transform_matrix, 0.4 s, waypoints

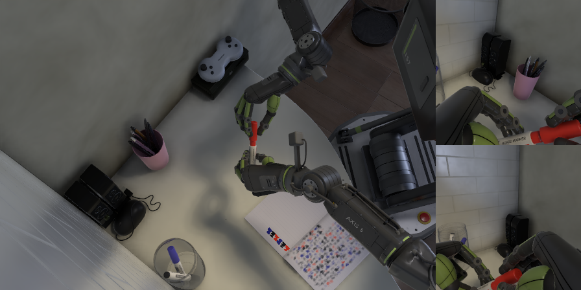R 486 85 219, 27 64 -72, 95 -7 29, 9, tips 14 40 125, 22 63 127, 4 64 127, -12 73 122, -27 75 110. L 510 135 174, 13 -71 -70, -98 -20 2, 9, tips 11 -29 125, 28 -50 125, 9 -56 125, -10 -38 58, -21 -41 53. Camera 531 564 1259, 4 -40 -91, -99 12 -10
right matrix: -0.131 0.954 0.270 0.486 0.768 -0.074 0.636 0.085 0.627 0.290 -0.723 0.219; gripper: 0.009; thumb: 0.014 0.040 0.125; index: 0.022 0.063 0.127; middle: 0.004 0.064 0.127; ring: -0.012 0.073 0.122; little: -0.027 0.075 0.110
left matrix: 0.154 -0.980 0.128 0.510 -0.679 -0.199 -0.707 0.135 0.718 0.022 -0.696 0.174; gripper: 0.009; thumb: 0.011 -0.029 0.125; index: 0.028 -0.050 0.125; middle: 0.009 -0.056 0.125; ring: -0.010 -0.038 0.058; little: -0.021 -0.041 0.053

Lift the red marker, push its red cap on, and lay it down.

right matrix: -0.131 0.954 0.269 0.487 0.768 -0.074 0.636 0.087 0.627 0.290 -0.723 0.218; gripper: 0.000; thumb: 0.014 0.056 0.119; index: 0.021 0.055 0.125; middle: 0.004 0.055 0.124
left matrix: 0.148 -0.981 0.124 0.510 -0.680 -0.192 -0.708 0.134 0.718 0.021 -0.696 0.174; gripper: 0.000; thumb: 0.018 -0.063 0.112; index: 0.019 -0.035 0.118; middle: 0.005 -0.039 0.116; little: -0.021 -0.040 0.053
